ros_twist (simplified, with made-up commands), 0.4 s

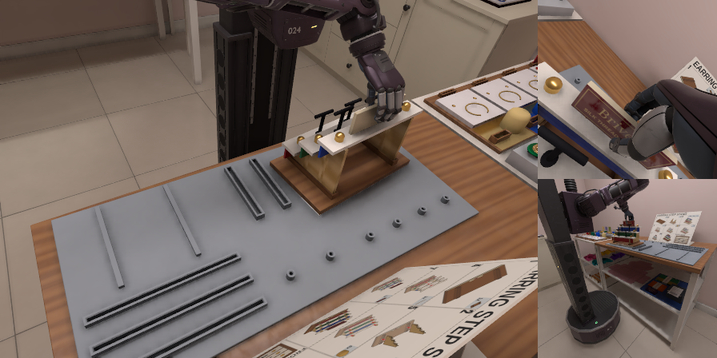R 481 -61 998, 6 3 -100, 99 14 6, 24, tips 13 21 105, 18 58 105, 4 58 105, -11 58 102, -24 60 92. Base. Camera 865 -581 1399, -57 40 -72, 51 86 8

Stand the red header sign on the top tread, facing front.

twist: {linear: {x: -0.005, y: -0.003, z: 0.082}, angular: {x: 0.00, y: 0.00, z: 0.00}}
gripper: {position: 0.024}
thumb: {thumb_x: 0.000, thumb_y: 0.000, thumb_z: 0.000}
index: {index_x: 0.000, index_y: 0.000, index_z: 0.000}
middle: {middle_x: -0.003, middle_y: 0.001, middle_z: 0.000}
ring: {ring_x: 0.000, ring_y: 0.000, ring_z: 0.000}
little: {little_x: 0.000, little_y: 0.000, little_z: 0.000}
cmd_vel: {linear: {x: 0.000, y: 0.000}, angular: {z: 0.000}}
